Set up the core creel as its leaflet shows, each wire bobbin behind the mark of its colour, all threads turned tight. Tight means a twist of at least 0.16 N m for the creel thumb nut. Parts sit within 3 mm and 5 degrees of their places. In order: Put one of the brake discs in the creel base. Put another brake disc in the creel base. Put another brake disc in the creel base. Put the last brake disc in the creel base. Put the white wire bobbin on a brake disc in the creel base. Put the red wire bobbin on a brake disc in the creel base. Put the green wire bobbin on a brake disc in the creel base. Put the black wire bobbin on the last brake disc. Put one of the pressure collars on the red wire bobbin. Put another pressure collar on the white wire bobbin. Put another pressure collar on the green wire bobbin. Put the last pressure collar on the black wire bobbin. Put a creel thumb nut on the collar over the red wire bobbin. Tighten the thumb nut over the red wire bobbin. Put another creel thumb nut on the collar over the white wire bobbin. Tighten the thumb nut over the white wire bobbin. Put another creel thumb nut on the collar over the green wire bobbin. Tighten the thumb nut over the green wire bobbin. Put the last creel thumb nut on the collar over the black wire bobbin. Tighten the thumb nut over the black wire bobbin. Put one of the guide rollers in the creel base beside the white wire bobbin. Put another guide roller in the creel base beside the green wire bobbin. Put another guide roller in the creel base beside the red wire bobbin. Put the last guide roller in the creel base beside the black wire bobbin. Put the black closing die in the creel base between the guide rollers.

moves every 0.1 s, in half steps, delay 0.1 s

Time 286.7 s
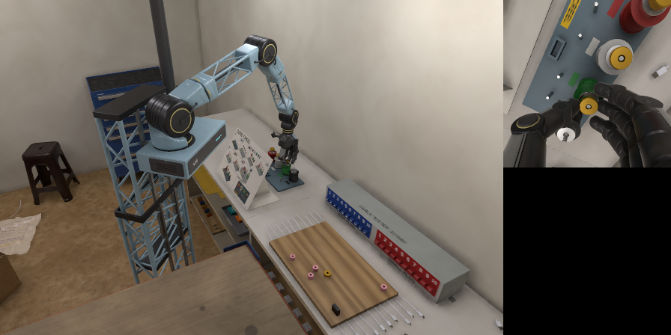C532 R549761684499600500575500567024t500477675i530518677m500525679r470516677e509595636

R499500499499614499500
R499500499499614499500
R500500500499614499500e452508543
R500502500497614500500
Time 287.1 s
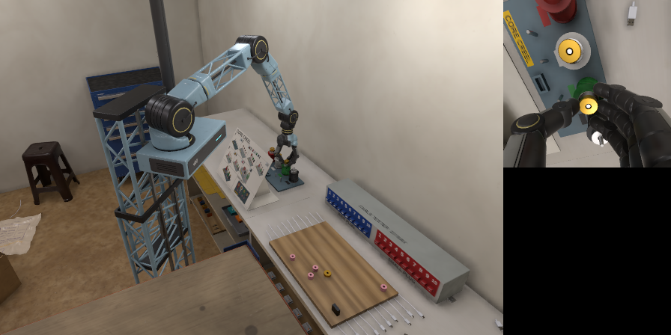C532 R548761685500600500599500489024t500477675i530517677m500524679r470516677e499596644

R501502499497612500500
R501500499499610499500
R503500497499606499500
R503502497499604499500
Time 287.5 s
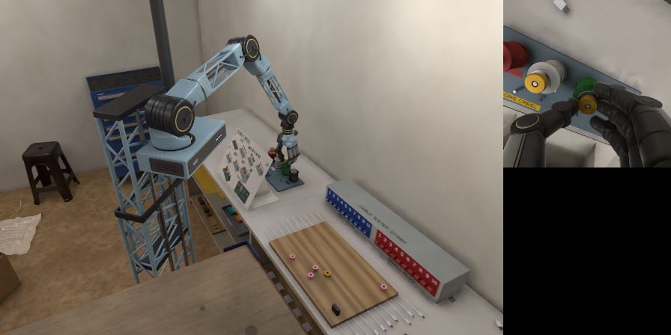C532 R548761685499600500561500421024t500476676i530517677m500523679r470516677e490598651

R503502497499590499500
R503500497499570499500m500492498
R503500497500528500500t500504499m500496499
R501502496500480500500t500499500m500501500
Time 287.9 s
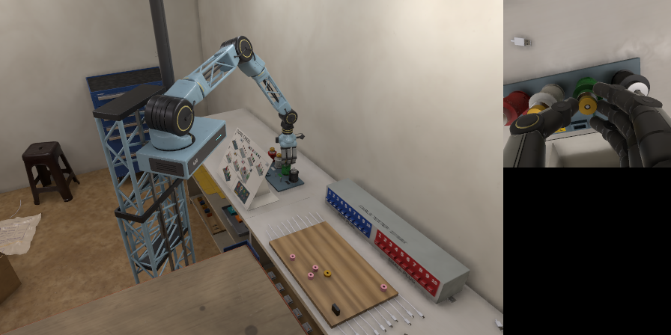C532 R548761685500600500517500401024t500476676i530517677m500524679r470516677e485601655

R502502494500436500500i500501500r500501500
R501502496500408500500m500501500
R498500496501394501500t500500499i500502500m500501500r500502500
R498500496501388501500t500501500i500502501m500498499r500503501
